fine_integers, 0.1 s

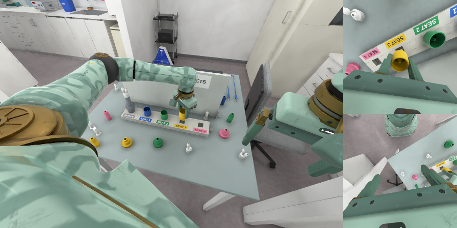R 344 -48 330, 0 0 -100, -12 99 0, 110. L 500 277 92, 1 0 -100, 26 96 0, 41. Base. Head 39 48. Camera 120 49 576, 52 42 -74, 63 -78 0
34425,-4756,33017,-1828,31352,16,11000,50048,27709,9176,4188,31086,47,4123,0,0,0,6763,8386

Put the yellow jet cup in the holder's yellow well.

34387,-4757,33032,-1826,31352,22,11000,49986,27825,7884,4185,31118,53,3729,1,2,-1,6763,8386
